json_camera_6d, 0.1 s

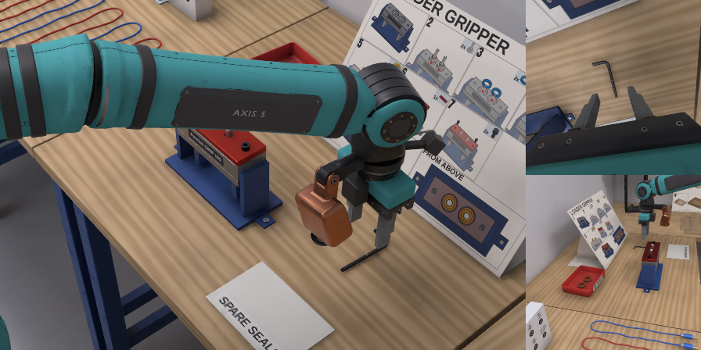R 151 73 1185, 0 71 70, 57 58 -59, 50. Camera 956, 0 -72 -70
{"arm": {"position": [0.151, 0.073, 1.185], "rotation": [0.821, -0.401, 0.406, 0.570, 0.576, -0.586], "gripper": 0.050}}

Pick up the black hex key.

{"arm": {"position": [0.150, 0.081, 1.195], "rotation": [0.821, -0.401, 0.406, 0.570, 0.576, -0.586], "gripper": 0.025}}
